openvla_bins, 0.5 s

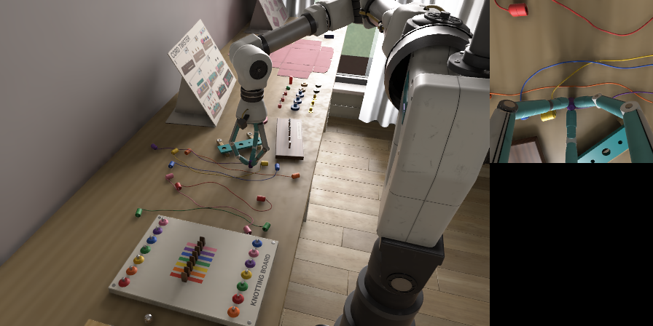R 17 -5 1063, -1 81 59, -67 -45 60, 8, tips 0 -11 198, 9 5 198, -9 5 198. Base. Camera 645, 1 -81 -59

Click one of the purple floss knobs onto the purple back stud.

127 120 123 129 143 142 0 128 129 128 127 128 128 129 127 128 128 128 128
